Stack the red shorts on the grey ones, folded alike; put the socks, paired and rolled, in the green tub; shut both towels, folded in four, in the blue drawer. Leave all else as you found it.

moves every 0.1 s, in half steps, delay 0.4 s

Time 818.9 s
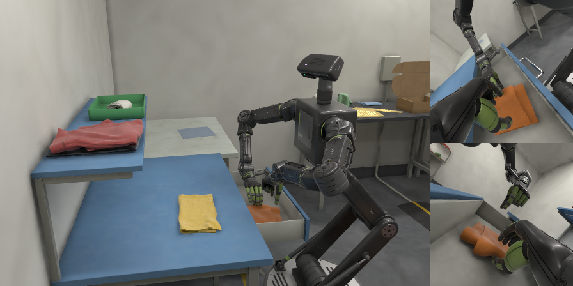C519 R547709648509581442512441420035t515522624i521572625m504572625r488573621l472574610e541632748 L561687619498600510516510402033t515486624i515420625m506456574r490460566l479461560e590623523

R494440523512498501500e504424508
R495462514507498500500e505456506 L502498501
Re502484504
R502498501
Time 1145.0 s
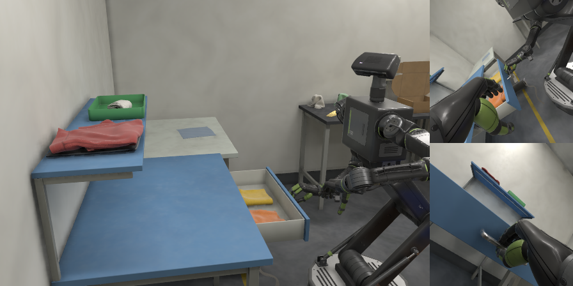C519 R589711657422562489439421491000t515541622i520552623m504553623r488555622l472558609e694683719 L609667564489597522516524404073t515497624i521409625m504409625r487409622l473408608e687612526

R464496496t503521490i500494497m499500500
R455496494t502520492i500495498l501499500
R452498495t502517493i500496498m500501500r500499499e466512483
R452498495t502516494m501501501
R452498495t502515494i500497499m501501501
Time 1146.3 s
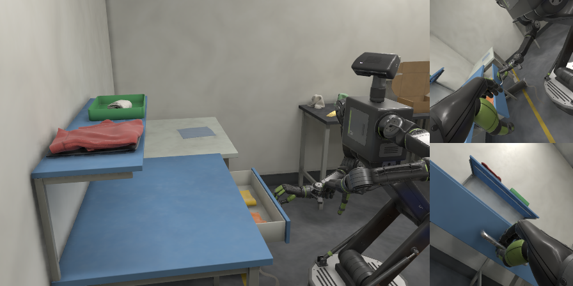C519 R567711653422562489439421491000t515541623i520552623m504551623r488553622l472557609e677688711 L609667564488597522516524404073t515497624i521409625m504409625r487409622l473408608e687612526

R452498498t500511496i500498499m500501501e447500499
R452498498t500510497r500498499l499500500e450498494
R452498498t500508497i500499500m500502501l500500501e456496486
R452498498t500506498i500501500r500499500e457494484
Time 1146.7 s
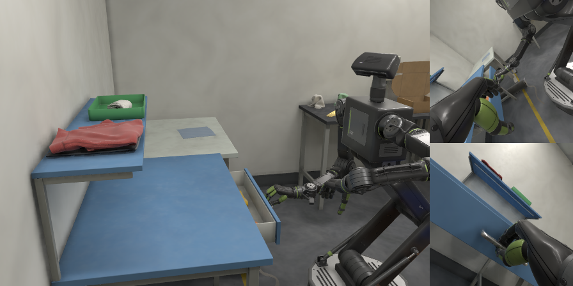C519 R557711652422561488439421490000t516541623i520552624m504551623r488552622l473557609e667689710 L609667564489597522516524404073t515497624i521409625m504409625r487409622l473408608e687611526

R452498498t500505499l500499500e457494484
R454498496t499498501i500504501m500504501r500506501l500501500e456492486
R455498497500502500500t499498501i500503502e451490492
R462498498l500502500e455488497
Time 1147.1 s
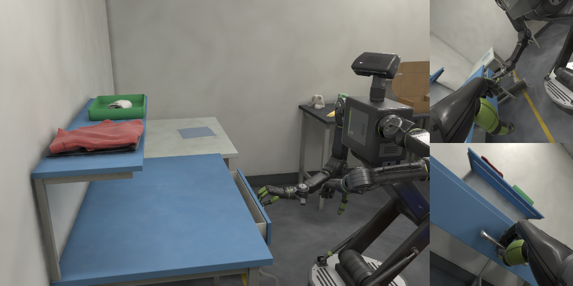C519 R547711650422561488439421491000t516540623i521552623m504552624r488551621l472557609e656688709 L609667564489597522516524404073t515497624i521409625m504409625r487409622l473408608e687611526

R471500499e464490499
R484500501
Rt500503500
R500500503t500504499
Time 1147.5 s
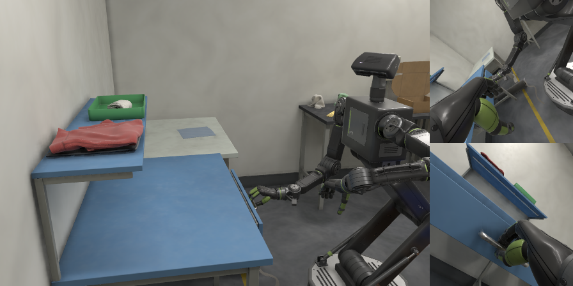C519 R537711649422561489440421491004t515536625i521555625m504555625r488555622l472558610e646686706 L609667564489597522516524404073t515497624i521409625m504409625r487409622l473408608e687612526

Rt500505499
R499500502
R489500502t500505499
R478500499
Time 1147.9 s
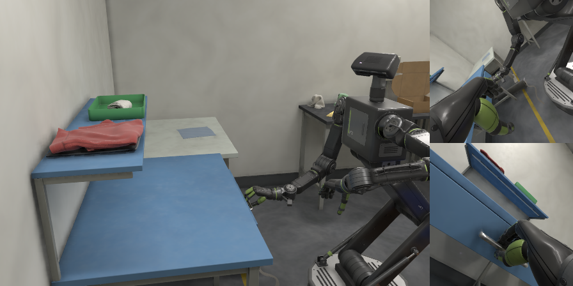C519 R533711648422561489439421491006t515535625i521556626m504556625r488557622l473559609e642685706 L609667564489597522516524404073t515497624i521409625m504409625r487409622l473408608e687611526

R472500497t500505498m499500501
R472498497t499505498
R480498500t499505498
R487498501
R492498501
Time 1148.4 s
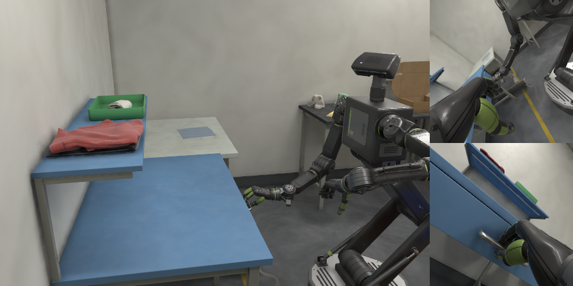C519 R530711648422561489439421491004t515536625i521556626m504556625r488557622l473559609e639684706 L609667564489597522516524404073t515497624i521409625m504409625r487409622l473408608e687611526

R492498501m501501500
hold
hold
hold
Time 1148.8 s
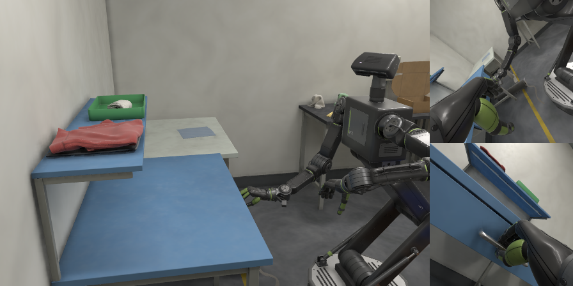C519 R526711647422561489439421491002t515538624i521556626m503555625r488557622l473559609e635682704 L609667564489597522516524404073t515497624i521409625m504409625r487409622l473408608e687611526

Rt499499500i500504500m500505501r500503500l500503500
Rm500506501
Rt499498500
Rm499507501
Rt500495500i500503500m499511501r500504500l500504500
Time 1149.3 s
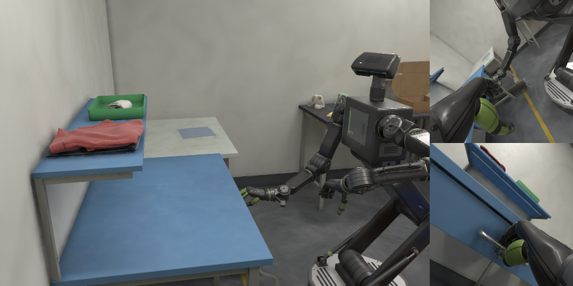C519 R525711647422561489439421491002t515538624i521556626m504555625r488557622l473559609e634682704 L609667564489597522516524404073t515497624i521409625m504409625r487409622l473408608e687611526

Rt500495500m499512501
Rm500512502
Rm500511503
Rt501497500i500503500m500514503r500503500l500502500
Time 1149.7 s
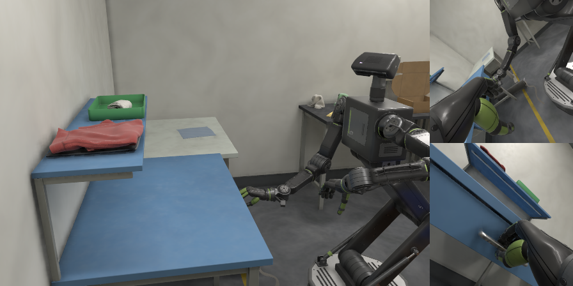C519 R525711647422561489439421491007t514536624i521560626m504557624r488560622l473562609e634682704 L609667564489597522516524404073t515497624i521409625m504409625r487409622l473408608e687611526

R499498502m500515503
Rt501495500i500505500m500518503r500504500l500504500
R499498502m499517503
R499498502t500495501i500505500m499520503r500504500l500505500
R499498502
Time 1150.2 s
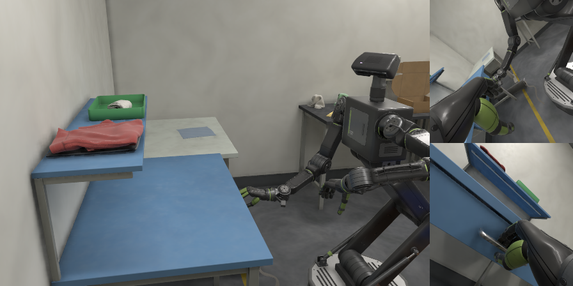C519 R525711647422561489439421491015t514531624i521562625m504561623r488564622l473566609e634682704 L609667564489597522516524404073t515497624i521409625m504409625r487409622l473408608e687611526

R499498502t500495500i500505500m500520502r500505500l500505500
R499498502i500503500m500519502
R502496501m500518502
R506490502i500501500
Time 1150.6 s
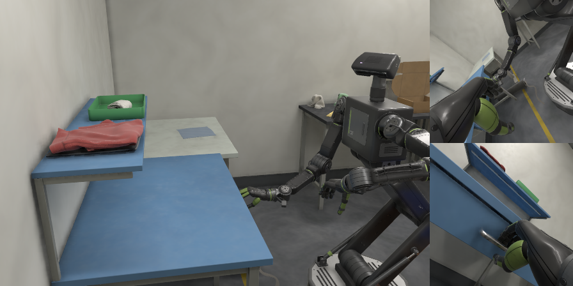C519 R526711647422561489439421491025t515527624i521567625m504566624r488567622l473569609e635682704 L609667564489597522516524404073t515497624i521409625m504409625r487409622l473408608e687611526

R508488503t500499500i500501500r500501500l500501500
R512488504m500509501
R518484503t500497500i500503500m500508500r500503500l500503500
R524482505m500503500
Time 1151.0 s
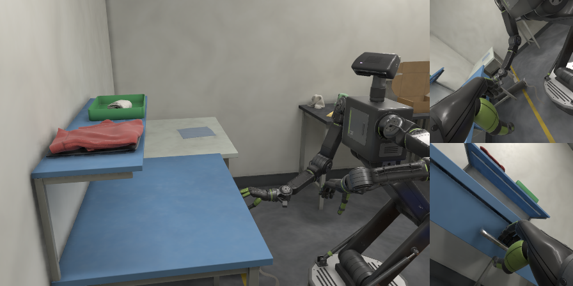C519 R527711647422561489440421491037t515522624i521572626m504576625r488573622l473575609e636683704 L609667564489597522516524404073t515497624i521409625m504409625r487409622l473408608e687611526

R528480505t500495500i500505500m500494499r500505500l500504500
R529478504i500503500m500490499e526508512
R529478508t500494500i500506500m500494499r500506500l500506500e517506524
R528480513e513506534
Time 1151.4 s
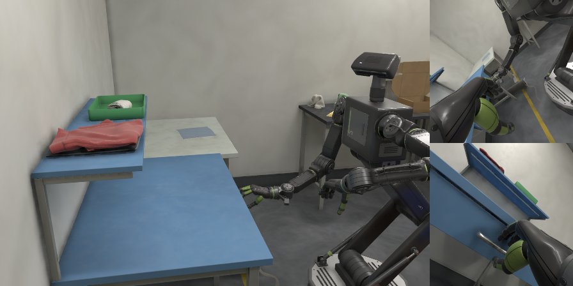C519 R529708648422561489439421491045t515521624i521573626m504588626r488574622l473576609e640684705 L609667564489597522516524404073t515497624i521409625m504409625r487409622l473408608e687611526

R528480515t500493500i500507500m500505500r500506500l499507500e510504537
R528480515m500504500l500504500e509502539
R527480517t500493500i500507500m500507500r500507500l500506499e505500538
R527480517l500504499e502500541
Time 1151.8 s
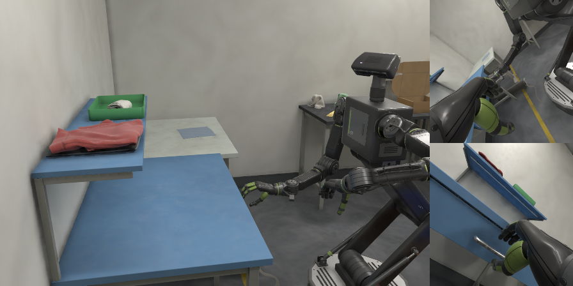C519 R535704649422562489439421491048t515516624i521578626m504580625r488579622l473580610e646686708 L609667564489597522516524404073t515497624i521409625m504409625r487409622l473408608e687611526

R528480515t500493500i500507500m500507500r500507500l500506498e500498542
R528480515e498496540
R527480517t500493500i500507500m500507500r500507500l500506498e501494536
R527480517
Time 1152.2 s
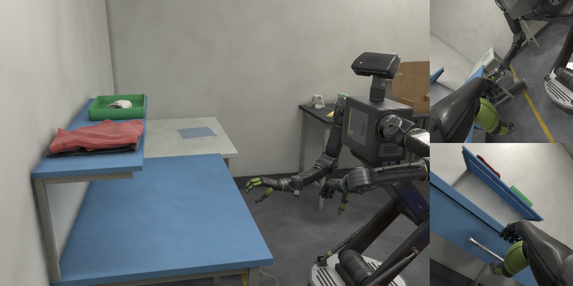C519 R541700652422561489439421491061t515509624i521585626m504585625r487585622l473588609e648687716 L609667564489597522516524404073t515497624i521409625m504409625r487409622l473408608e687611526

R526480516t500493500i500506500m500507500r500507500l499505498
R526482516
R528480515t500493500i500506500m500507500r500507499l500505497
R527480517l500504498
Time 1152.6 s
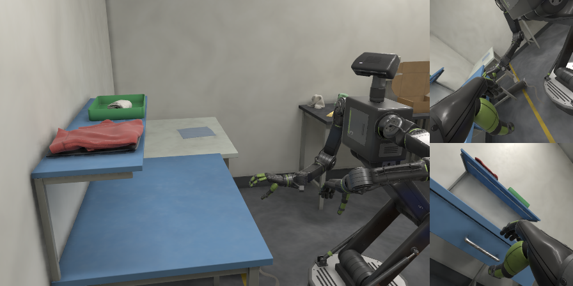C519 R548696656422561489439421491076t515502624i521593626m504592625r487593622l473594607e648686725 L609667564489597522516524404073t515497624i521409625m504409625r487409622l473408608e687611526

R527480517t501494499i500506499m500507500r500507500l500505497
R527480517
R521484512r500503500
R510492507
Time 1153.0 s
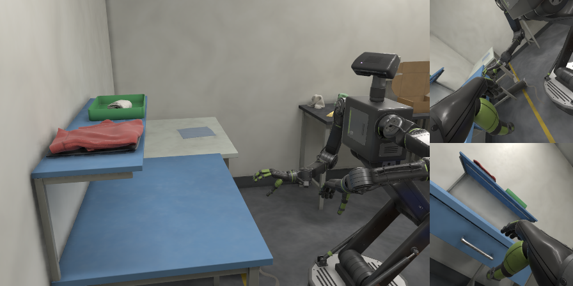C519 R553692658422561489439421491089t515495624i521599626m504599625r487599622l472599605e652686729 L609667564489597522516524404073t515497624i521409625m504409625r487409622l473408608e687611526

Rt500499500
hold
hold
hold
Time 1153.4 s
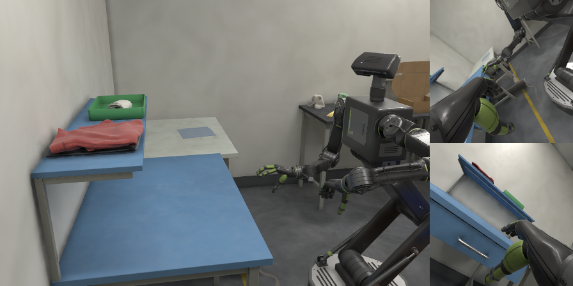C519 R559688662422561489439421491096t515489623i521604625m504606625r487607622l473602604e656685733 L609667564489597522516524404073t515497624i521409625m504409625r487409622l473408608e687611526

hold
hold
hold
hold
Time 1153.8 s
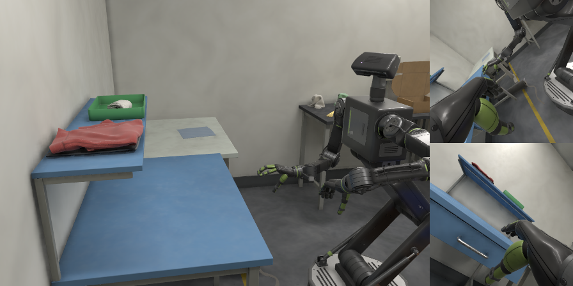C519 R559688662422561489439421491096t515488623i521604625m504607625r487607621l473602604e656685734 L609667564489597522516524404073t515497624i521409625m504409625r487409622l473408608e687611526

hold
hold
hold
hold
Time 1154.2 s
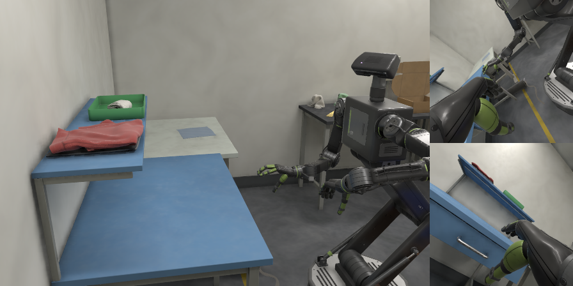C519 R559688662422561489439421491096t515488623i521604625m504607625r487607621l473602604e656685734 L609667564489597522516524404073t515497624i521409625m504409625r487409622l473408608e687611526

done
